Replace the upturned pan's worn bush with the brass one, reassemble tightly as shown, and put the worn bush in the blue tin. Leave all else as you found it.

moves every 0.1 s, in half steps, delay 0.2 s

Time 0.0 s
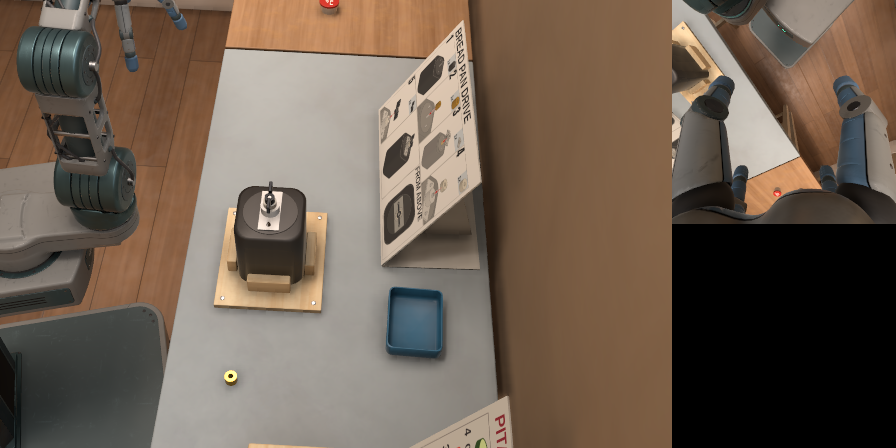C553 R412754554500600500479500598160t500407658i593500658m500593658r407500658e403713487

hold
B501500496
B502500487
B504500473
B506500459
R502500498 B508500448
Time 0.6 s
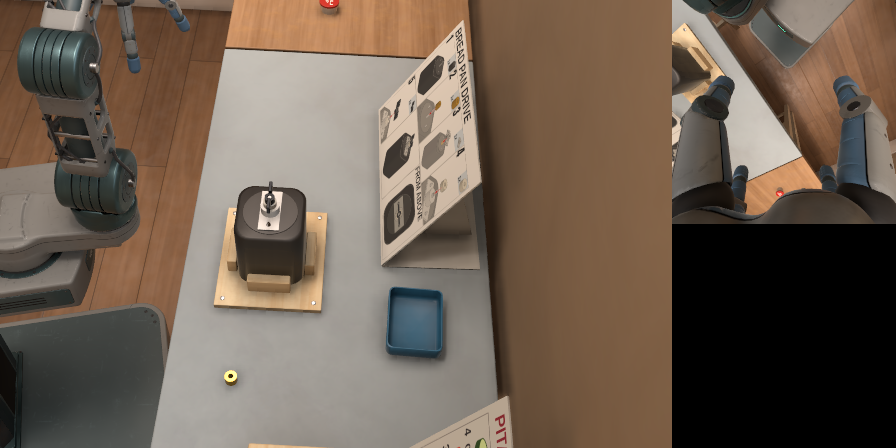C553 R417754551500600500485500599160t500407658i593500658m500593658r407500658e404713485

R502500498 B510499440
B511499433
R502500500 B512499428
B512499425
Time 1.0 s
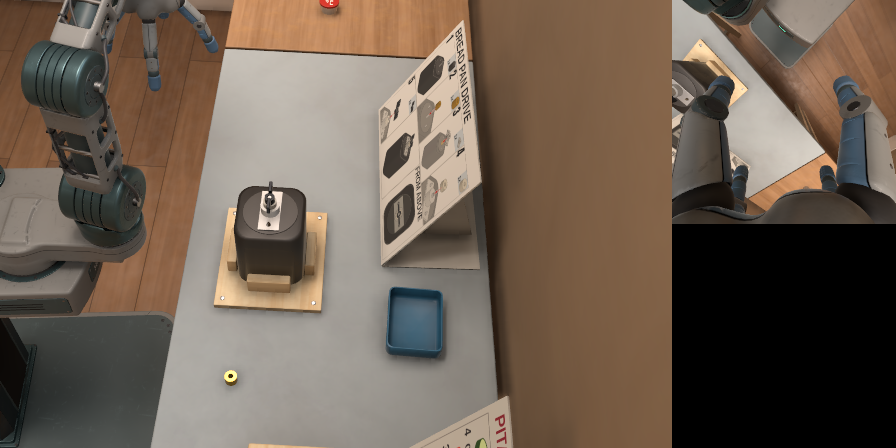C553 R434754537500600500504500600160t500407658i593500658m500593658r407500658e408713475

B512499425
B512499428
B511499433
B510499440
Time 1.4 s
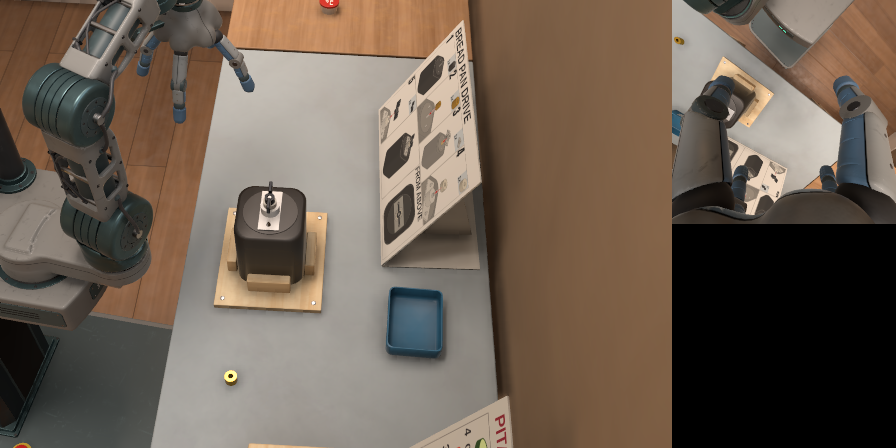C553 R450754516500600500526500597160t500407658i593500658m500593658r407500658e411713462

B509500449
B507500461
B504500472
B502500485
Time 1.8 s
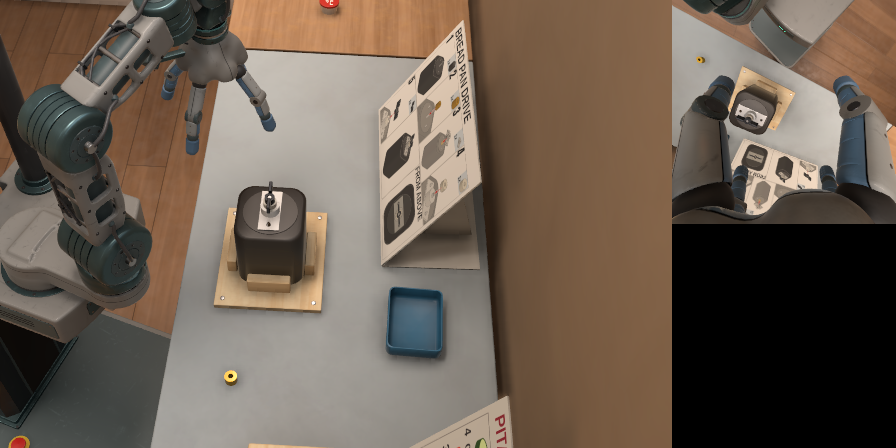C553 R457754503500600500539500592160t500407658i593500658m500593658r407500658e412713452

R498500502
hold
hold
hold
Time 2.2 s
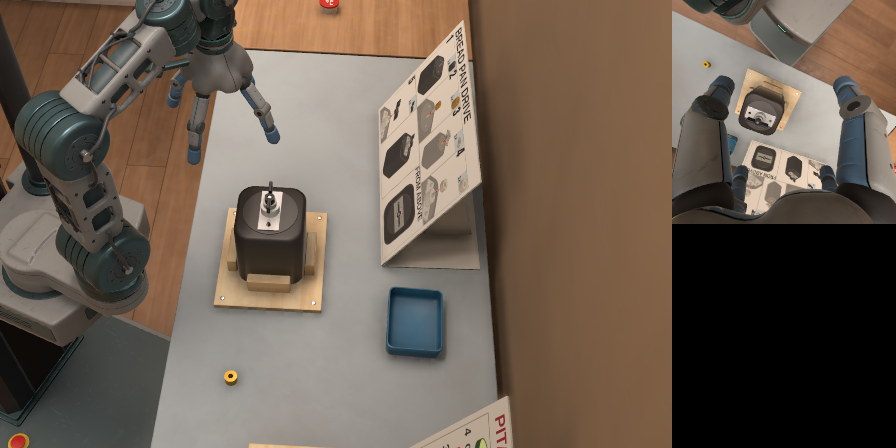C553 R458754500500600500541500591160t500407658i593500658m500593658r407500658e411713451

hold
R507508495500510500500t500512500i488500500m500488500r512500500
R516516489500526500500
R523524483500558500500t500511500i489500500m500489500r511500500
R529530480500584500500t500510499i490500499m500490499r510500499
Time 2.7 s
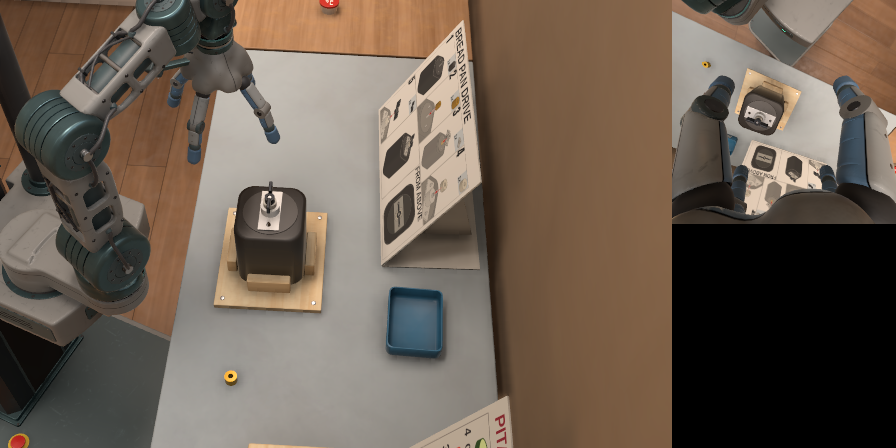C553 R459755500500600500546500589156t500413658i588500658m500588658r412500658e411713451

R528530478500598500500t500511500i490500500m500490500r510500500
R527528481500600500500t500511500i489500500m500489500r511500500
R525526483500600498500t500512500i489500500m500489500r511500500
R525526483500602498500t500511500i489500500m500489500r511500500
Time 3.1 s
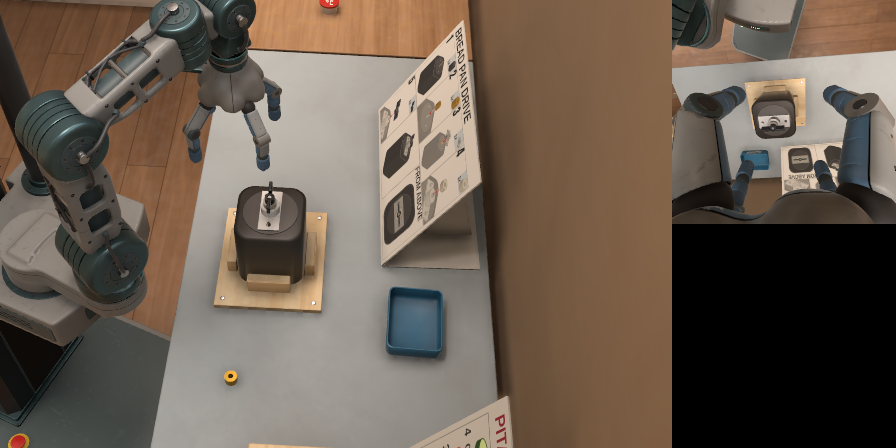C553 R465761496500600500589500546129t500427658i575500658m500575658r425500658e411713451

R525526481500602500500t500504500i489500500m500489500r511500500
R525528481500600500500t500505500i496500500m500496500r504500500
R529530480500598500500i496500500m500496500r504500500
R531532480500592498500t500504500i496500500m500496500r504500500
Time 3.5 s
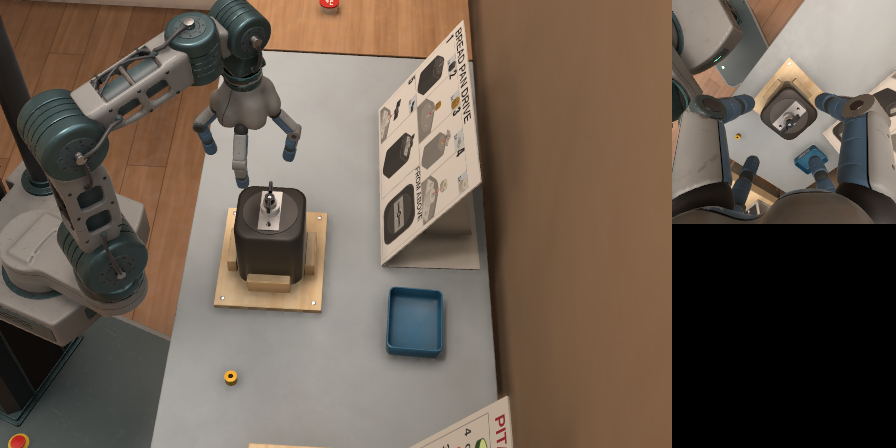C553 R470767492500600500596500473107t500437658i563500658m500563658r437500658e412713452

R527528481500560498500t500512499i481500498m500481498r519500498
R519522484500526500500t500504499i494500499m500494499r506500499
R511512492502508500500t500498500i502500500m500502500r498500500
hold
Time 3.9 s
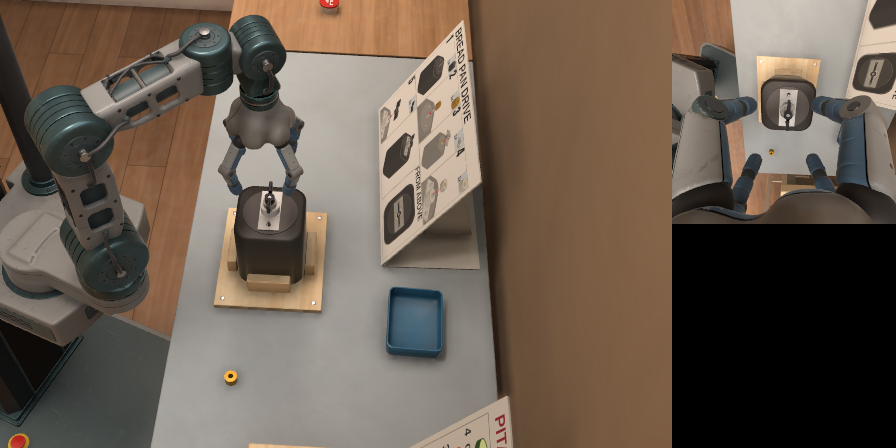C553 R476773488500600499568500426089t500445657i553500657m500553657r447500657e414713453

R498500500
hold
hold
R454518523500498500500
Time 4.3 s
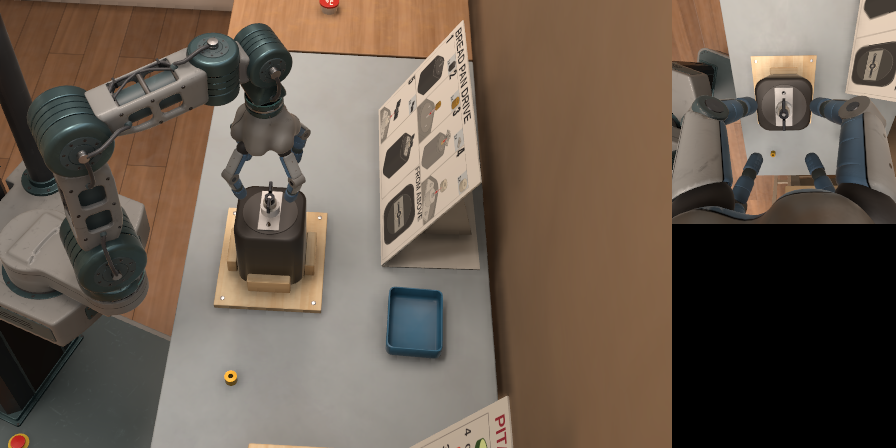C553 R477774487500600500566500425099t500441658i559500658m500559658r441500658e413713452

R409536546
R409544546e467502468
R439548530500498500500
R473550507
